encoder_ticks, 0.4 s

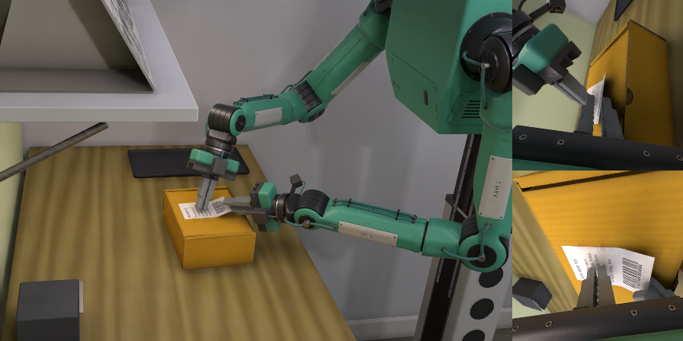R joints 23 28 -43 101 41 -71 124, 564 -106 100, 29 37 -88, -94 -8 -34, 3. L joints -9 -2 -33 96 11 -14 83, 500 -95 101, 78 -58 -23, -31 -3 -95, 10. Torso joints 868. Base. Camera 822 1290 862, -24 -87 -42, -97 22 9
2315,2369,1561,3195,2514,1244,3461,3,1945,2023,1677,3145,2178,1889,2995,10,868,0,0,2048

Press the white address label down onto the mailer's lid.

2314,2367,1559,3186,2513,1248,3458,7,1949,2023,1678,3141,2179,1888,2996,10,867,0,0,2048
